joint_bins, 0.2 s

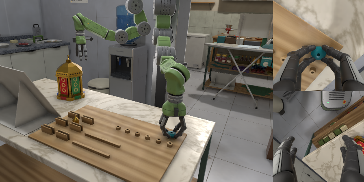R joints 13 -24 82 59 110 160 6, 451 -284 1000, 0 0 -100, 0 100 0, 126, tips 18 -74 147, 18 74 147, -18 74 147, -18 -74 147. L joints 67 2 48 44 142 115 52, 264 626 844, 0 0 -100, -92 40 0, 14, tips 19 15 146, 18 -15 145, -18 -15 145, -18 14 145. Torso joints 772. Base. Camera 729 1246 1315, -40 -84 -35, -91 42 3

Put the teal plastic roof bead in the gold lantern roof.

128 128 128 128 128 128 128 255 128 128 128 128 128 128 128 128 128 128 128 128 127 125 133 130 125 134 126 1 128 128 128 128 128 128 128 128 128 128 128 128 128 128 128 128
